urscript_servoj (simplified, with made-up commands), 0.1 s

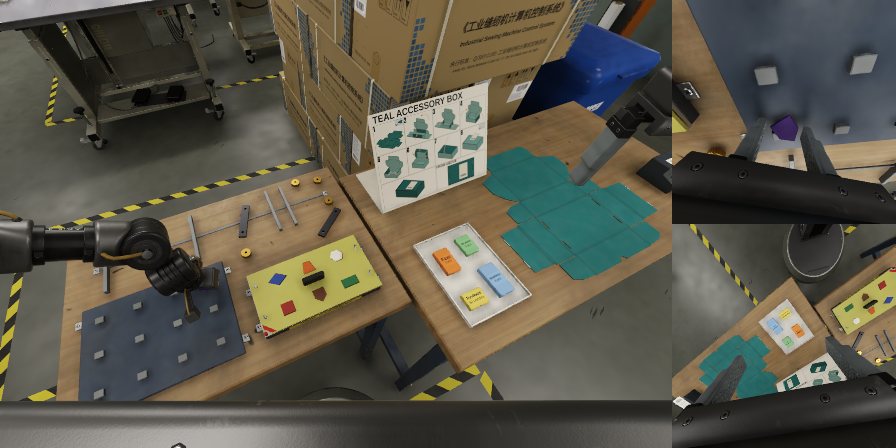R joints -14 141 27 128 -58 39 158, 383 -362 484, 0 0 -100, 0 100 0, 110. L joints 65 47 -111 106 -50 -44 145, 446 347 18, 29 13 -95, -10 99 10, 48. Torso joints 865. Base. Head 0 54. Camera 123 0 743, 58 0 -81, 0 -100 0
right: servoj([-0.2433, 2.4574, 0.4658, 2.2268, -1.0114, 0.6847, 2.7606])
right: rq_move(0)
left: servoj([1.1420, 0.8223, -1.9327, 1.8471, -0.8800, -0.7663, 2.5384])
left: rq_move(143)
set_torso([0.865])
set_base([0.000, 0.000, 0.0000])
set_head([-0.0013, 0.9494])

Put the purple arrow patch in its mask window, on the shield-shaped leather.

right: servoj([-0.2432, 2.4582, 0.4667, 2.2276, -1.0110, 0.6850, 2.7623])
left: servoj([1.1400, 0.8278, -1.9332, 1.8535, -0.8697, -0.7764, 2.5326])
left: rq_move(182)
set_base([0.000, 0.000, 0.0001])
